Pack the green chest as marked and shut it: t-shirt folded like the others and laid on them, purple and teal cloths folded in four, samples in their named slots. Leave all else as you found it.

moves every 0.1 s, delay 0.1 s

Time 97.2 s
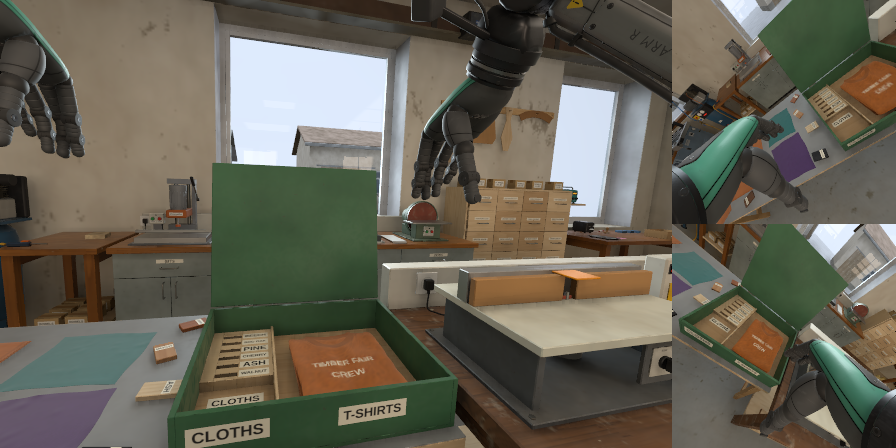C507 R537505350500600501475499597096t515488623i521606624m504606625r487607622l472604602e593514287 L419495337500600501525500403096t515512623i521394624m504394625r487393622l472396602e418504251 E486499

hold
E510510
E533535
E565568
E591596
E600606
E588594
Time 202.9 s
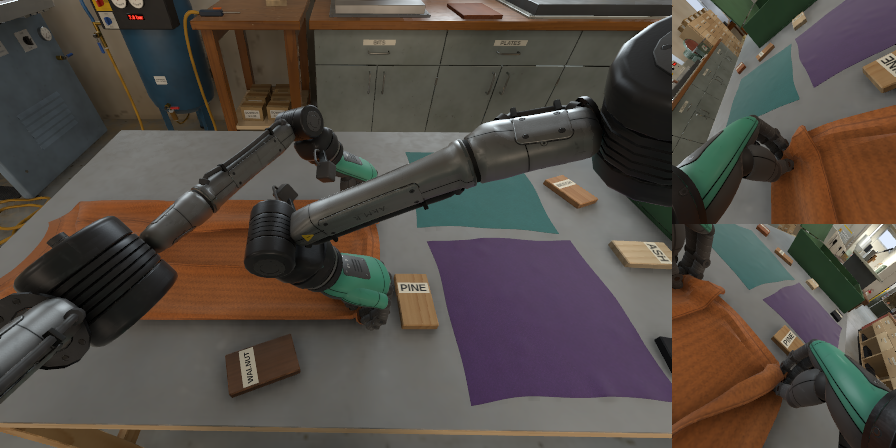C546 R511610308500600500598500520001t516540624i521561625m503551627r487550622l472552609e560525293 L514610364500600501404500473002t514461625i521443625m504445626r487450622l472449610e447565289 E500535

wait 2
R500500501 L498502501
R500496501 L497498501
R499492501 L497493501
R499487501i499492498 L498488501
R498485500t500516493 L499484501
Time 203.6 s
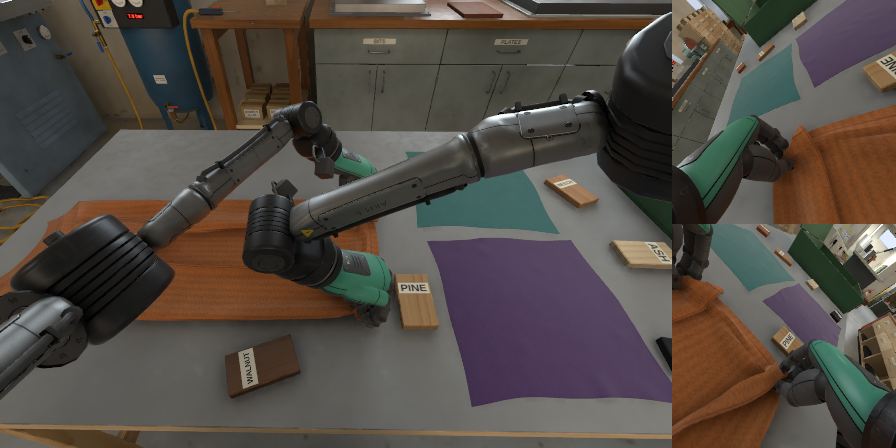C546 R511608308500600500598500520000t517543623i521560624m503548626r487550622l472552609e560524293 L513608364499600500404499473002t514461625i521443625m504445626r487450622l472449610e447565289 E500535

R499484500t500516493 L499483501
R498485500r500499500l500499500 L498484501
R498485500 L498485501
R499488500 L499487500
R500491500 L500490500
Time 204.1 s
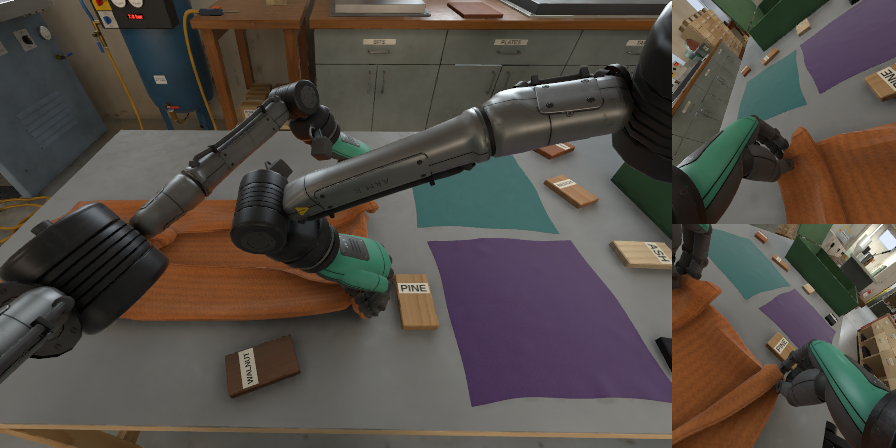C546 R510600308500600500598500520000t517543623i521561625m503548625r487549622l472551609e561521292 L512600365499600500404499473002t514461625i521443625m504445626r487450622l472449610e446562290 E500535

R500495500 L500495500
hold
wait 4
R499500499 L500500499
hold
L499501500
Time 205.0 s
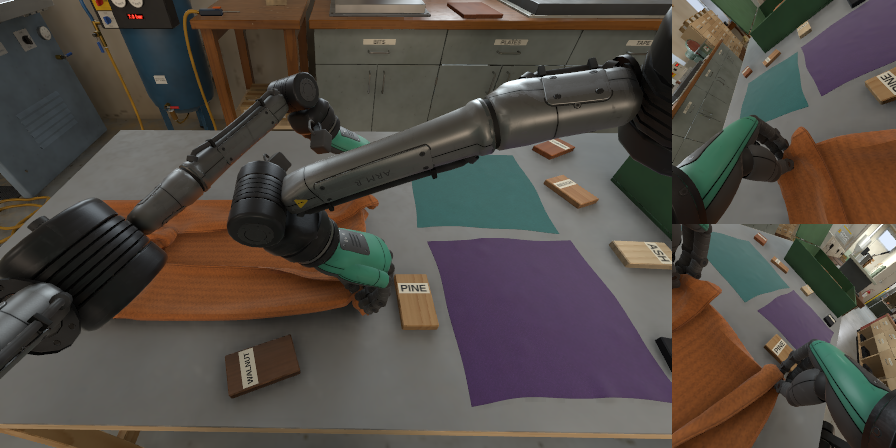C546 R510599308500600500598500520000t517543623i521561625m503548625r487549622l472551609e561520292 L512598365499600500404499473002t514461625i521443625m504445626r487450622l472449610e446561290 E500535

R500499500
L500500500
hold
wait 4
R499496500 L499495500
R498491500500499500500 L498490500
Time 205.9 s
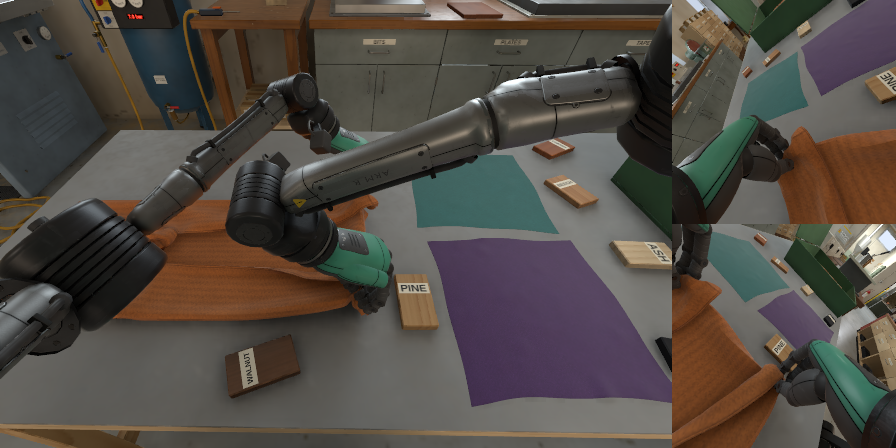C546 R509598308500600500598500520000t517543623i521561625m503548625r487549622l472551609e561520292 L512599365499600500404499473002t514461625i521443625m504445626r487450622l472449610e446561290 E500535

R495484500500497500500 L496483500500499499500e492493502
R493480499500496500500 L494478500500498499500
R491476500500495500500e497485496 L491474501500498500500
R490475500500495500500e494479493 L491473501
R490475500500496500500e492475491 L489473501500499500500
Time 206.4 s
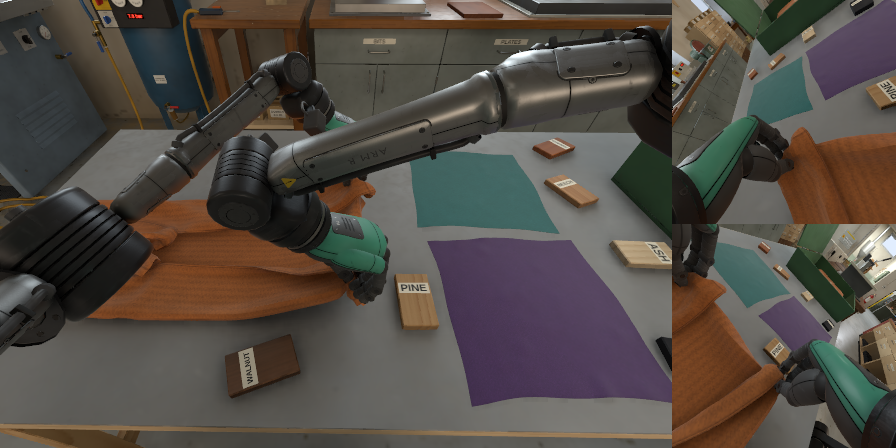C546 R507591308500600500597500525000t517544623i521561625m503548625r487549622l472551609e560515290 L510590365500600500404500471002t514461625i521443625m504445626r487450622l472449610e443558291 E500535

R489475500500496500500e492480492 L489475500500498500500
R488475501500496501500e493484493 L488474500
R487476500500495500500e492483492 L487476501
R486476500500495500500e489480490 L485475501
R485478499500495500500e488482490 L484477500
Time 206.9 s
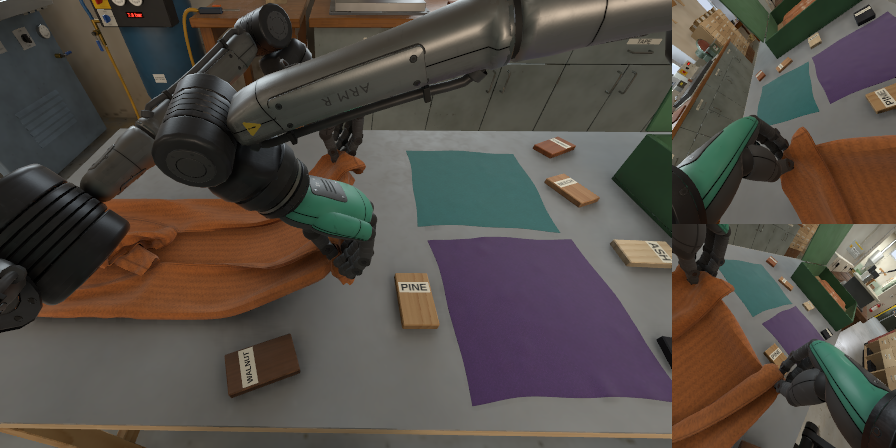C546 R501578308500600500595500533000t517544623i521561625m503548625r487549622l472551609e556505286 L504577365500600500405500469002t514461625i521443625m504445626r487450622l472449610e439553292 E500535

R485479500500496500500 L483478500
R485481500500496500500 L484480501
R488485501 L488484501
R492489500500498501500e493493495 L491489500
R496494499e496493495
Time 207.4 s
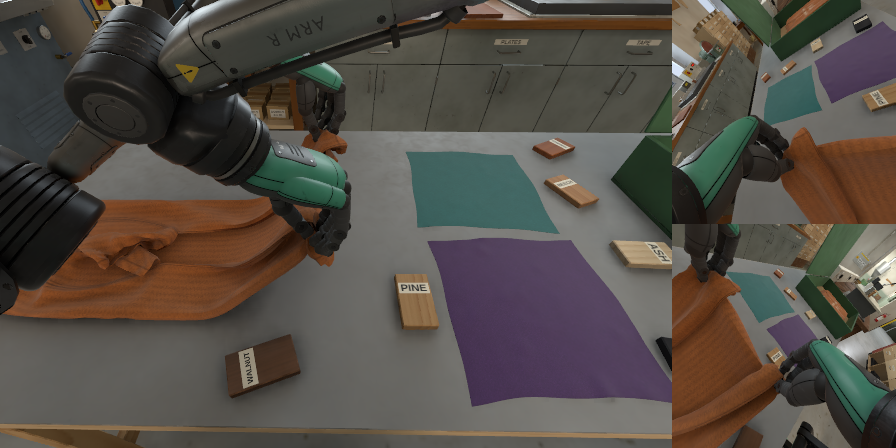C546 R494568309500600500592500539000t517544623i521561625m503547625r487549622l472551609e551500283 L497567365500600500405500469002t514461625i521443625m504445626r487450622l472449610e436548292 E500535

hold
hold
hold
hold
hold
hold
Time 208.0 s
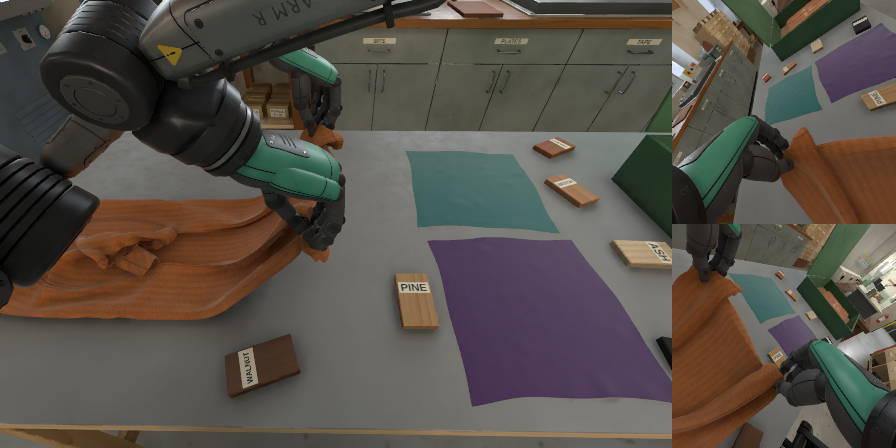C546 R493567308499600500592501540000t517544623i521561625m503547625r487549622l472551609e550498282 L495566365500600500405500469002t514461625i521443625m504445626r487450622l472449610e435547292 E500535

R500500500
hold
B500501500
B500503500
B500509500
B500517500
B500527500
R497499500500500499500 L496499500500500499500 B500535501
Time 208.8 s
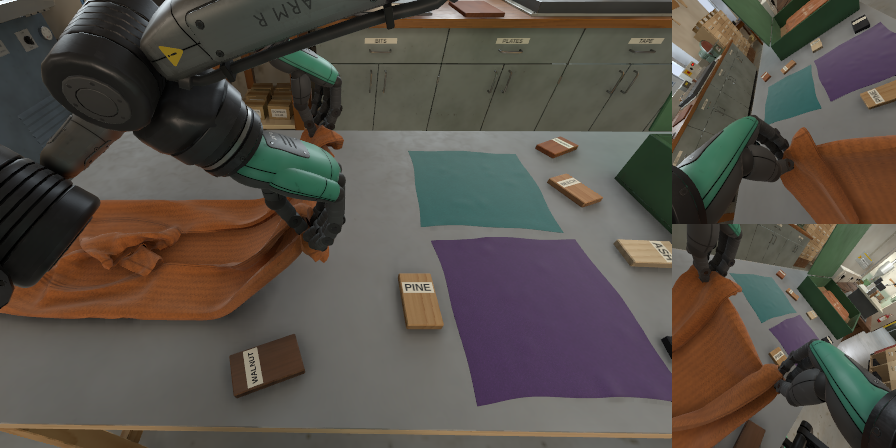C546 R493567308499600500592501540000t517544623i521561625m503547625r487549622l472551609e549498282 L495566365500600500405500469002t514461625i521443625m504445626r487450622l472449610e434548292 E500535

B500543501
B500549501
R499500499 B500555500
B500559500
B500563500
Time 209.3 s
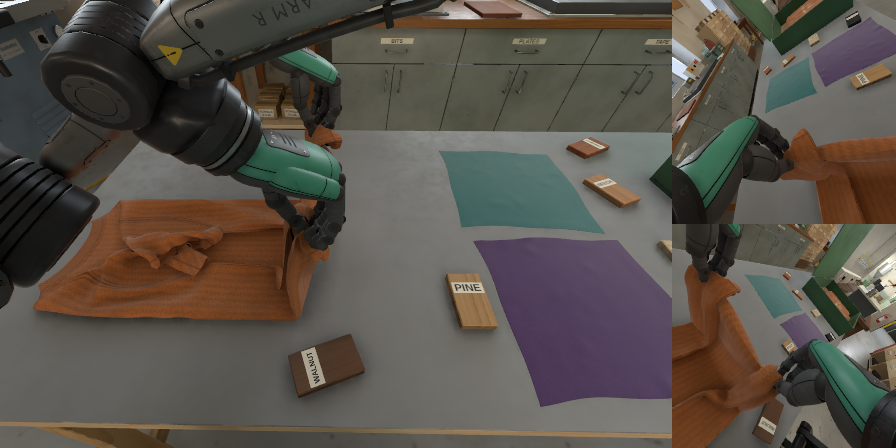C546 R493567309499600500592501540000t517544623i521561625m503547625r487549622l472551609e549498282 L495566365500600500405500469002t514461625i521443625m504445626r487450622l472449610e435548292 E500535

B500566501
B500568501
B500568500
B500568500
B500566500
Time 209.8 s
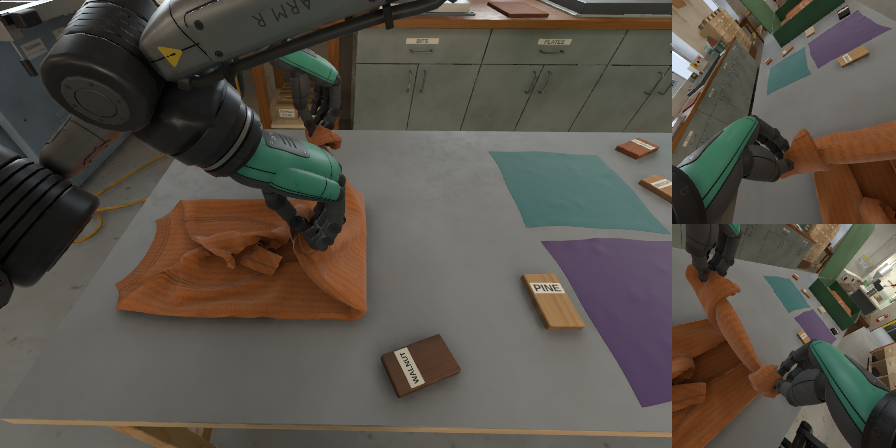C546 R493567308500600500592500540000t517544623i521561625m503547625r487549622l472551609e550498282 L495566365500600500405500469002t514461625i521443625m504445626r487450622l472449610e435548292 E500535

B500563501
B500558501
B500553501
B500546500
B500540500
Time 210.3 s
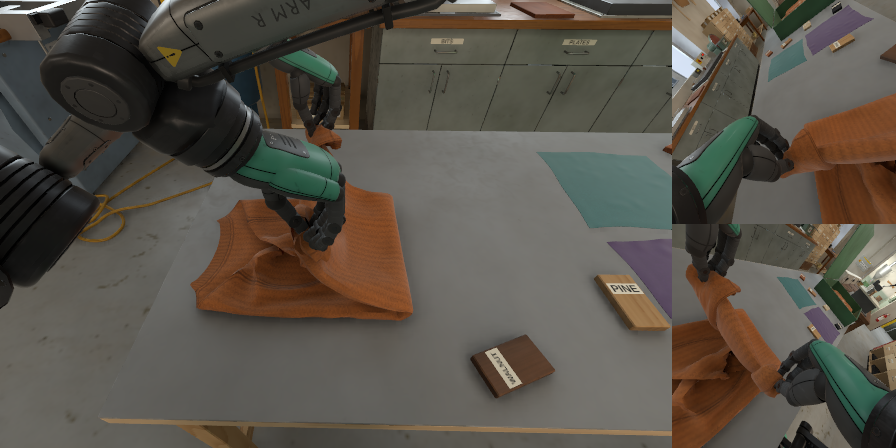C546 R493567308500600500592500540000t517544623i521561625m503547625r487549622l472551609e550498282 L495566365501600500405501469002t514461625i521443625m504445626r487450622l472449610e436548292 E500535

B500532500
B500524500
B500515500
hold
hold
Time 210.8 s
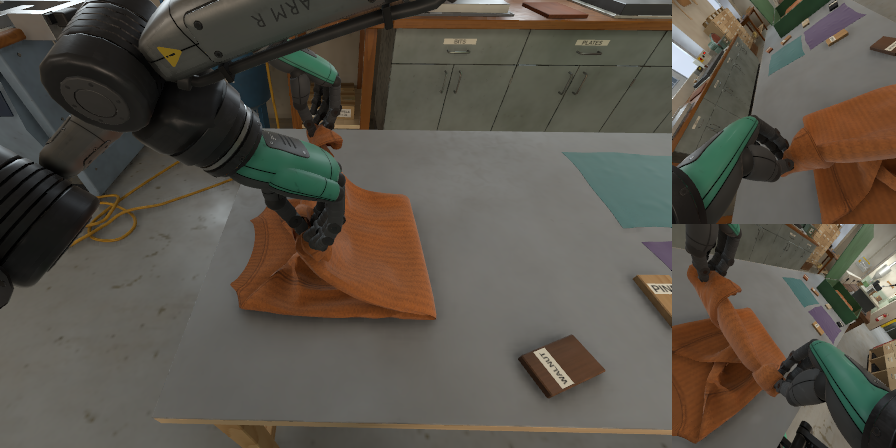C546 R493567308500600500592500540000t517544623i521561625m503547625r487549622l472551609e550498282 L495566365501600500405501469002t514461625i521443625m504445626r487450622l472449610e436548292 E500535

hold
hold
hold
hold
hold
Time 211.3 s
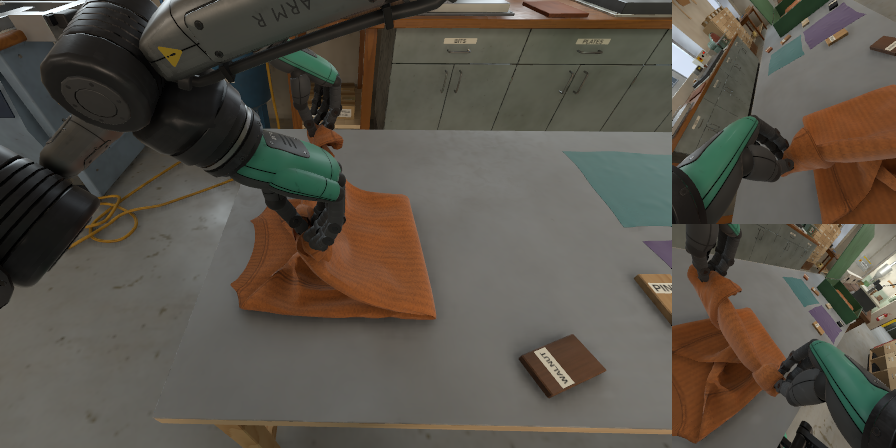C546 R493567308500600500592500540000t517544623i521561625m503547625r487549622l472551609e550498282 L495566365500600500405500469002t514461625i521443625m504445626r487450622l472449610e435548292 E500535

E500510
E500524
E500533
hold
hold
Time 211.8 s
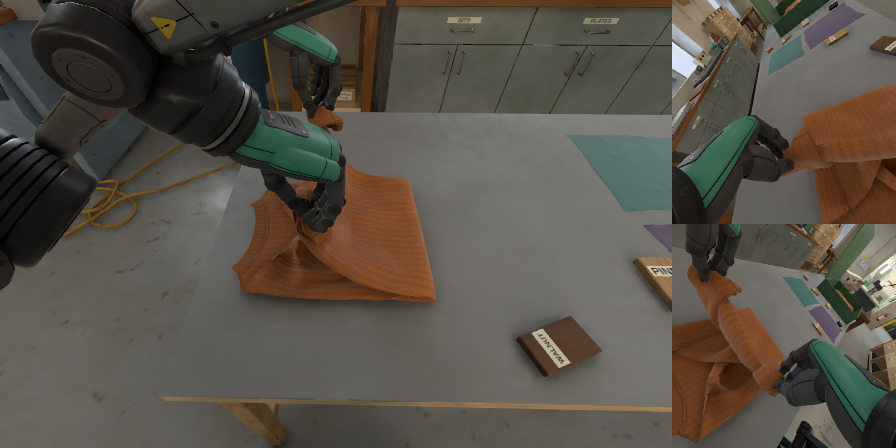C549 R493565309500600500592500540000t517544623i521561625m503547625r487549622l472551609e550496282 L495564366500600500405500470002t514461625i521443625m504445626r487450622l472449610e435546293 E500539

hold
hold
hold
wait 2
R504496500 L504496500500499500500
R508493500 L509492500500497500500
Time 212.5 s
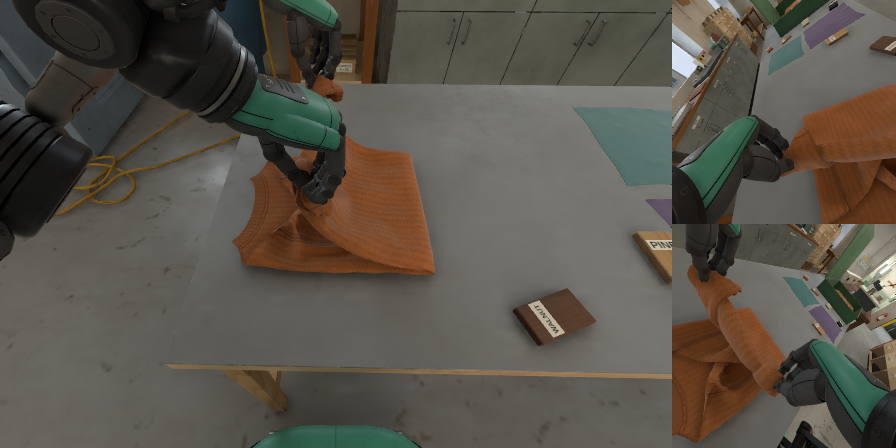C553 R493564310500600500592500540000t517544623i521561625m503547625r487549622l472551609e550495283 L496563367500600500405500470002t514461625i521443625m504445626r487450622l472449610e435545293 E500542

R515488500 L515487500500495500500
R520485499e517485491 L520485499500494500500
R524482499e519480486 L524483499500493500500
R525483499e521483487 L526484499500492501500
R526486499e524490491 L527485500500492500500
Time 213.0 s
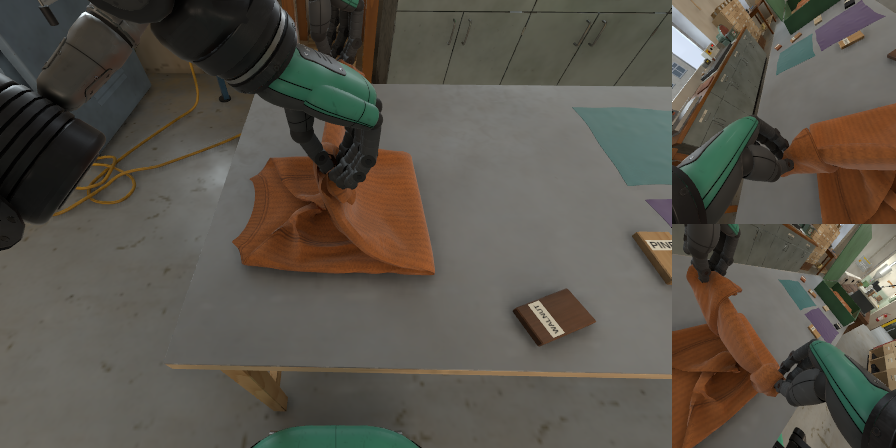C553 R502558309500600500592500540000t517544623i521561625m503547625r487549622l472551609e557490279 L504556366501600500408500461002t514461625i521443625m504445626r487450622l472449610e439541294 E500542

R528487500e525492492 L527486501501492500500
R528489500e524490488 L528489500501492500500
R528490499e522487484 L528490499501492500500
R529491499e522490484 L529491499500493500500
R529491499 L529490499500493500500
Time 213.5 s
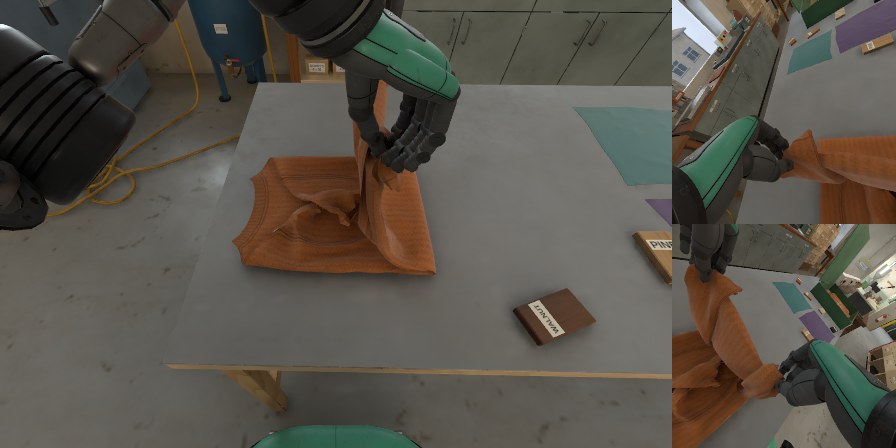C553 R516552309500600500592500540000t517544623i521561625m503547625r487549622l472551609e569484274 L518551367500600500414500448002t514461625i521443625m504445626r487450622l472449610e448536295 E500542

R529493499 L529494499500493500500e522487499
R528495500 L527495500501494500500e518484498
R522497500 L521496500501495500500e514485498
R515498499 L515498500e512490498
R507498499 L508499500500498500500
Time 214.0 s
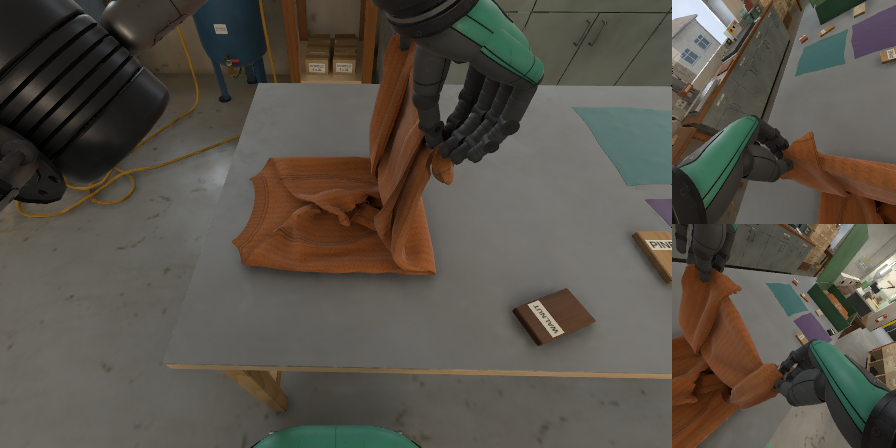C553 R529549309499600500592500540000t517544623i521561625m503547625r487549622l472551609e581483268 L531548366500600500420500440002t514461625i521443625m504445626r487450622l472449610e458529294 E500542

hold
hold
hold
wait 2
R501499500 L501499499
hold
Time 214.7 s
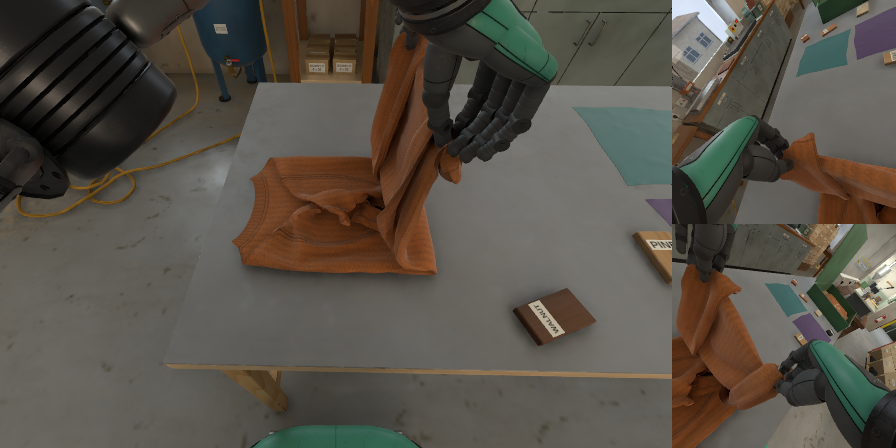C553 R530549309500600500592500540000t517544623i521561625m503547625r487549622l472551609e583483267 L532548366500600500421500439002t514461625i521443625m504445626r487450622l472449610e460528294 E500542

hold
hold
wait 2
R503494499 L502494500500500498500
R506488499 L505488500500500495500e499491500
R511481499500499500500 L510480500500500492500e499486498
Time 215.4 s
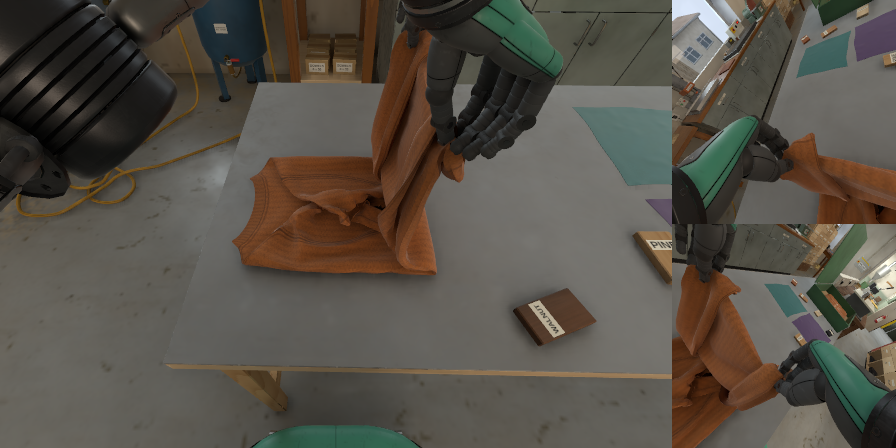C553 R531548309500600500592500540000t517544623i521561625m503547625r487549622l472551609e584483267 L533547366502600500421501439002t514461625i521443625m504445626r487450622l472449610e461528294 E500542

R514477499500498500500 L513477499501499491500e498486498
R517478499500498500500 L516478499501499489500e500491499
R519481500500498500500 L518482500501499489500e502492499
R522486500 L520486500501500490500e506492498
R524490500 L523489500501500492500e511491496
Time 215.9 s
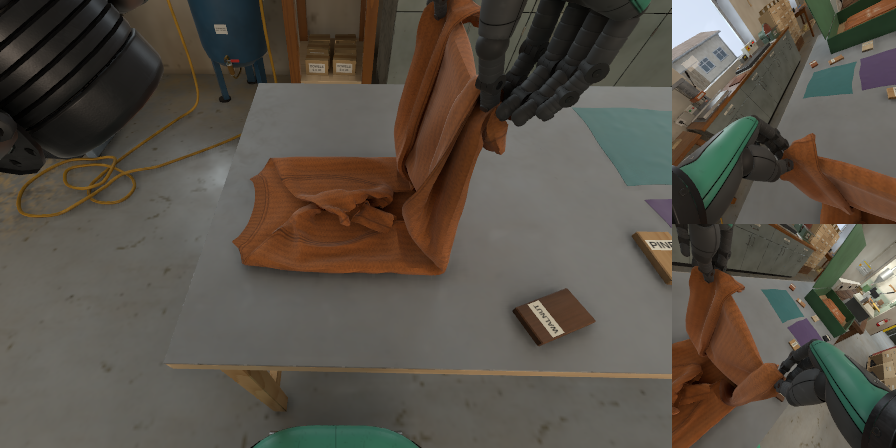C552 R539538309500600500590500543000t518544623i521561625m503547625r487549622l472551609e591483261 L541537366518598501423515438002t514461625i521443625m504445627r487450622l472449610e461522293 E500542

R526492499 L525492499500500493500e518492495
R527495499 L526495499500499494500e520494494
R524495499 L523496499500499495500e519494494
R518498499 L517498500500500496500e517496493
R509499500 L509498500
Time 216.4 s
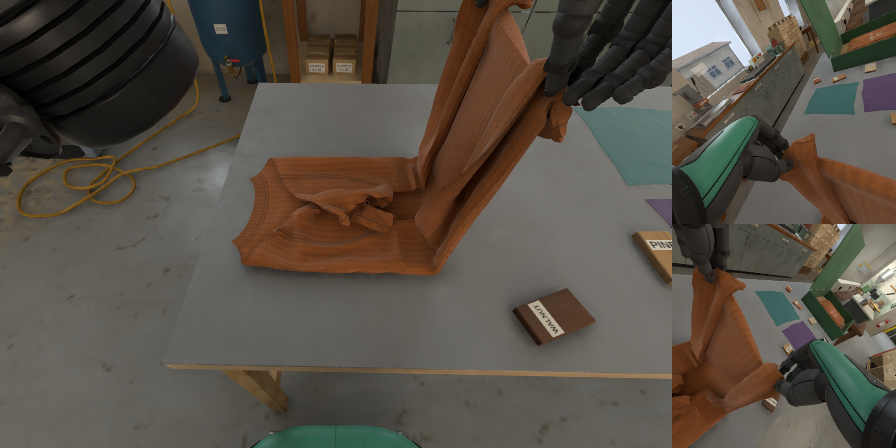C553 R551535309500600500590500543000t518544623i521561625m503547625r487549622l472551609e601486255 L553534366528596502425523438002t514461625i521443625m504445627r487449622l472449610e468518290 E500542

R503499500 L503499500501500499500
hold
hold
hold
hold
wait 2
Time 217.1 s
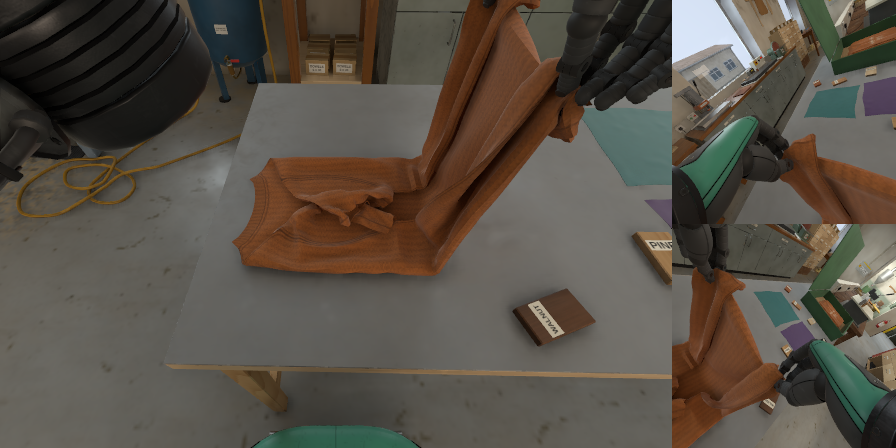C552 R553535309500600500590500543000t518544623i521561625m503547625r487549622l472551609e603487254 L555534366530595502425525438002t514461625i521443625m504445627r487449622l472449610e471518289 E500542

hold
hold
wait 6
R501502499 L501502500
R503505499 L503504500500500501500
R505507499 L505507499
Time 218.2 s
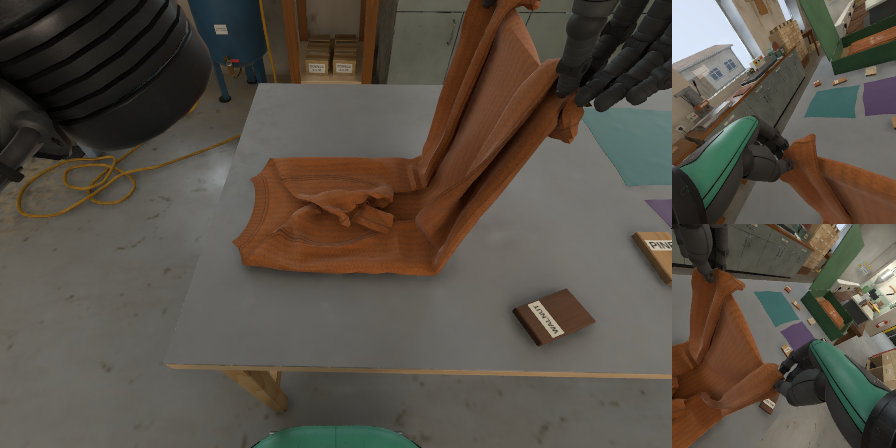C552 R553536309500600500590500543000t518544623i521561625m503547625r487549622l472551609e603487254 L555535366530595502425525438002t514461625i521443625m504445627r487449622l472449610e471518289 E500542

R506509500 L506509499499500502500
R506511500 L505511499
R506512499 L505512500500499502500
R505512499 L503513500500499503500
R504512499 L503513500500500503500
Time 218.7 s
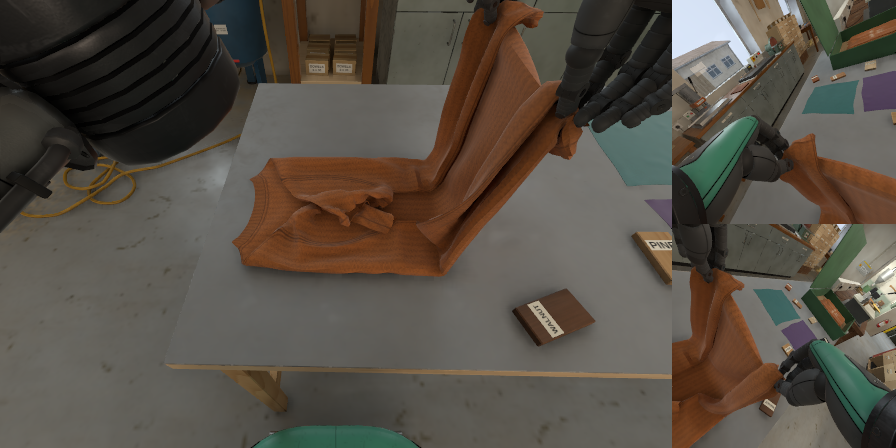C552 R556541309500600500590500543000t518544623i521561625m503547625r487549622l472551609e606489254 L558540366527596502425522438002t514461625i521443625m504445627r487449622l472449610e475520288 E500542

R502511500 L501511499500500503500
R499509500 L500510499500500503500
R492508500 L493508500500501503500
R486507500 L487507500500502503500e484499507
R479506500 L479505501500502504500
